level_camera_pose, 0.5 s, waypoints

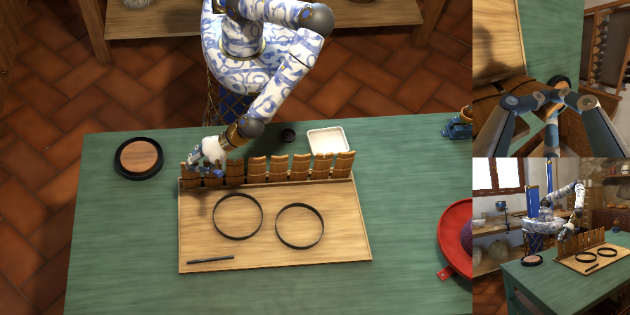R -136 1288 802, -72 69 -9, -64 -60 49, 3, tips 0 -9 145, 6 1 145, -11 7 147. Base. Camera 1442, 0 84 54, 100 0 0
R466822450428569491436440549003t500500500i500500500m500500500 B500500500

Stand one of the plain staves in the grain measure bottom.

R462814452428569491436440549005t500514492i483498490m523483483
